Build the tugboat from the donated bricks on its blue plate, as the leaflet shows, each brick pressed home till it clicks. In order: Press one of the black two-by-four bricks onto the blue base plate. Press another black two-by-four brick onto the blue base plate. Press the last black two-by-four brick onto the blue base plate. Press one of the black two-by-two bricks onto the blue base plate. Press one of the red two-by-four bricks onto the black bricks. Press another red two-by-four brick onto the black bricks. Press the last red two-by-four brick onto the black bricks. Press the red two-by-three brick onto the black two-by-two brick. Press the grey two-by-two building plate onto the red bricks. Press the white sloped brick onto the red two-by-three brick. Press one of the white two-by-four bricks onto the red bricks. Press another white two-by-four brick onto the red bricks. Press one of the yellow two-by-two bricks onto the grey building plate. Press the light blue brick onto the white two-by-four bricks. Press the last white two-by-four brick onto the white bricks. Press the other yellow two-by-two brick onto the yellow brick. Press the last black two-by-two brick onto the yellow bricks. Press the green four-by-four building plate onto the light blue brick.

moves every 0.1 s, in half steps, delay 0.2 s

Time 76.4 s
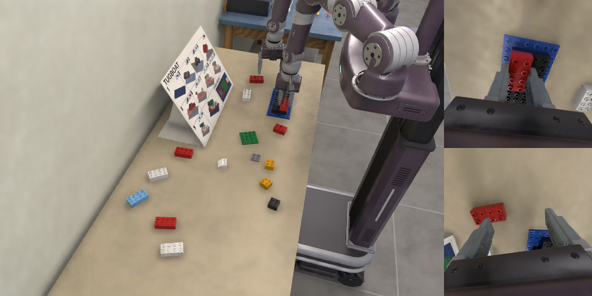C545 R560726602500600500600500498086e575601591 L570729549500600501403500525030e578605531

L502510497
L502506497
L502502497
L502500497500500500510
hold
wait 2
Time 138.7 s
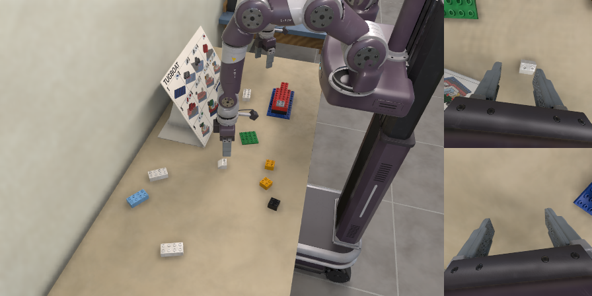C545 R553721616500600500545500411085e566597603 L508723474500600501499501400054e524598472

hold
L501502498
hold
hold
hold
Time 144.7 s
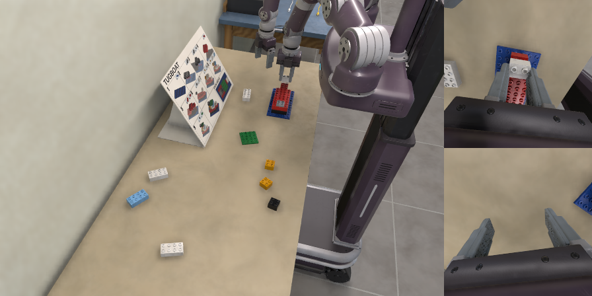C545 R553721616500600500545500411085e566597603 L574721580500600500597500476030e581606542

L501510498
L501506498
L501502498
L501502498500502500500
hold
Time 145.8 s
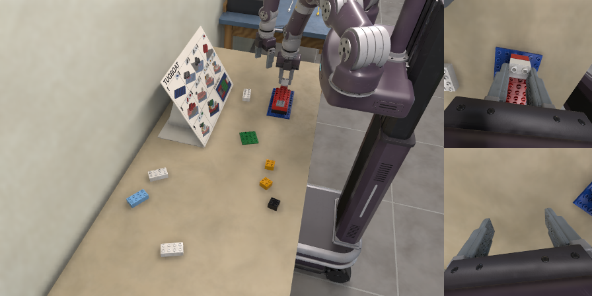C545 R553721616500600500545500411085e566597603 L574724580500600500597500475030e581609542

hold
L502506497
L502502497
hold
L502500497500500500510
hold
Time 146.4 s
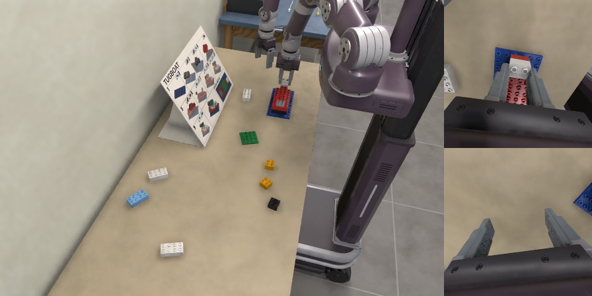C545 R553721616500600500545500411085e566597603 L574724580500600500597500475030e581609542

L501498498
hold
hold
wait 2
L501498496
hold
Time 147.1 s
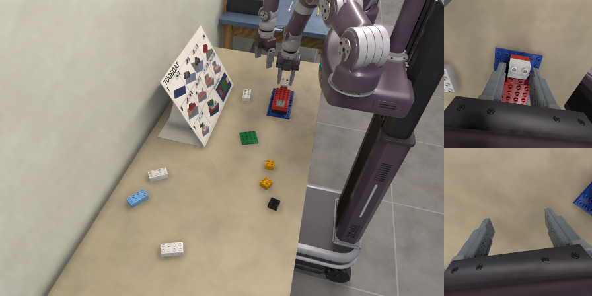C545 R553721616500600500545500411085e566597603 L574724580500600500597500475040e581609542

hold
hold
L502482497
L499466494
L488462482500504500500
L472466462500508500513
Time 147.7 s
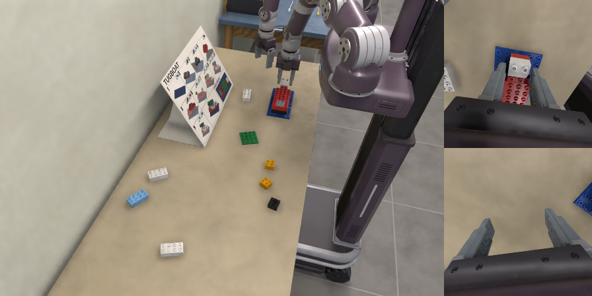C545 R553721616500600500545500411085e566597603 L574723580500600500597500475040e581608542

L453476440500512500500
L442486425500516500500
L434494418498518499500
L431498416497518501500
L431500416499518502500
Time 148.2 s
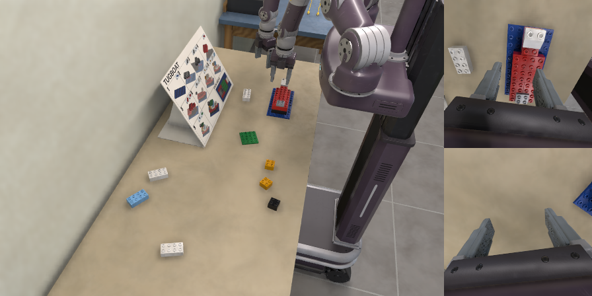C545 R553721616500600500545500411085e566597603 L564716569500600501594500467053e574597537

L434502415499518502500
L434502415499518502500
L432502414500518500500
L432502414498518499500
L431502416497518501500
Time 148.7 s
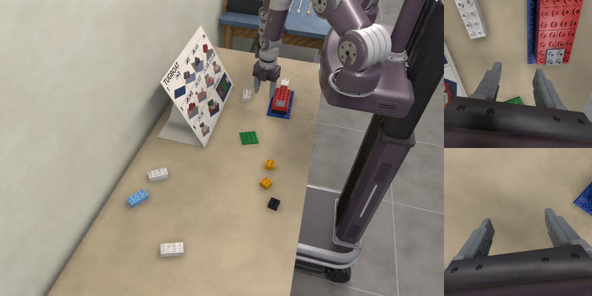C545 R553721616500600500545500411085e566597603 L545716546500600500587500452053e557592528

L431502416499520502500
L432502414500520500500
L432502414500518500500
L431502416499518502500e442504435
L431502416499518502500e447508436
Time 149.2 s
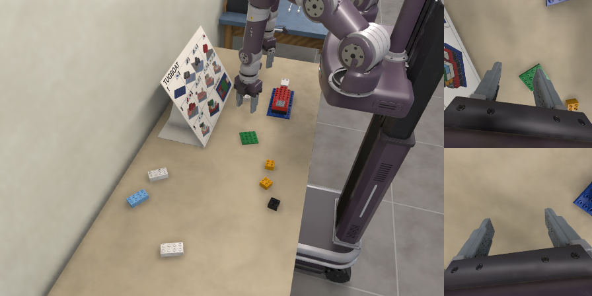C545 R553721616500600500545500411085e566597603 L527717524500600500577500437053e540592512

L431504416499518502500e451510429
L432506414499518502500
L431504416499518502500
L431504416500518500500
L429504415499518502500
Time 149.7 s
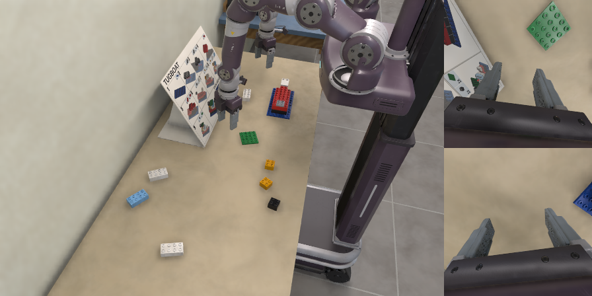C545 R553721616500600500545500411085e566596604 L508718502500600500566500425053e526593493

L429506415499518502500
L429506415499518502500
L431506416499518502500
L433508417499518502500
L433512420499518502500
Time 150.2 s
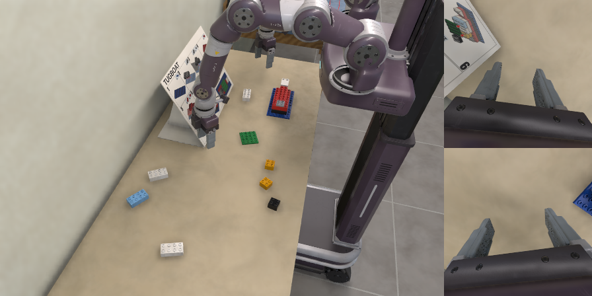C545 R553721616500600500545500411085e566596604 L487720477500600500551500414053e518601471

L436514424499518502500
L447516436499514502500
L459518449499510502500
L476518467499506502500
L487514484499504502500
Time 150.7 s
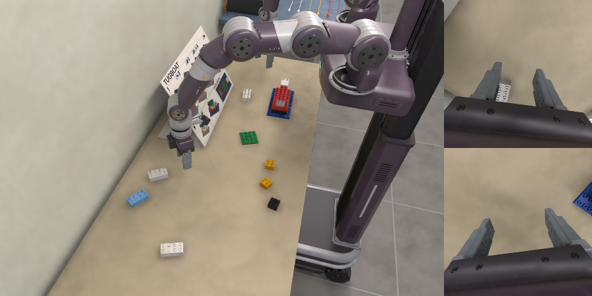C545 R553721616500600500545500411085e566596604 L472723459500600501538500408053e516611460

hold
hold
hold
L503500499
hold
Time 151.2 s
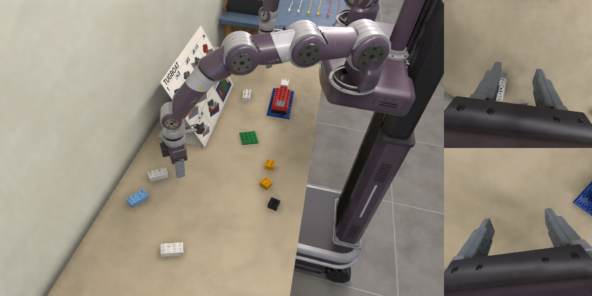C545 R553721616500600500545500411085e566596604 L468726454500600500535500406053e516618458

B504500500
B515501500
B529502500
B537503500
B537503500
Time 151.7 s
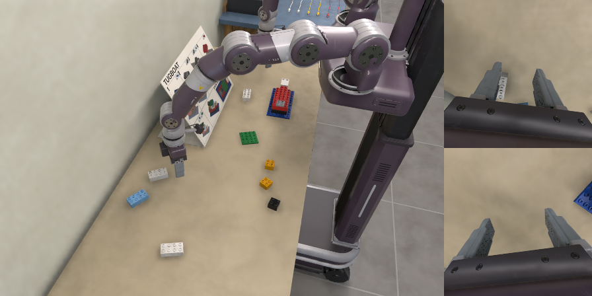C545 R551721616500600500545500411085e563596604 L467725454500600500535500406053e514618458

B529503500
B516502500
hold
L511490498
hold
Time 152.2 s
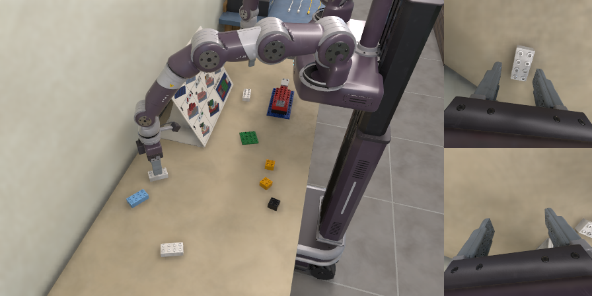C545 R533722620501600500545500411085e548596607 L449727458501600500535500406053e498618461

hold
hold
hold
hold
hold
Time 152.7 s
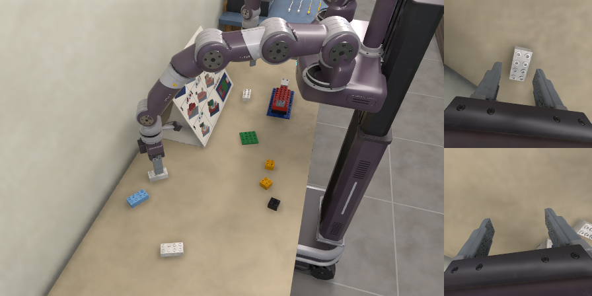C545 R534721619500600500545500411085e548597607 L450726458500600500535500406053e498618461

hold
L501516496500502500500
L501534491500504500500
L503540492
L502534497
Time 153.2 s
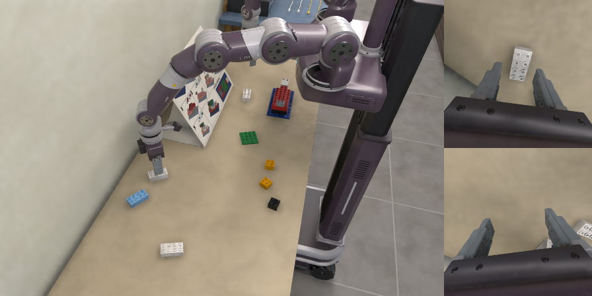C545 R535721619500600500545500411085e548596607 L450727457500600500534500406053e498620461

L503522499
L503510499499500502466
L502504501
hold
hold
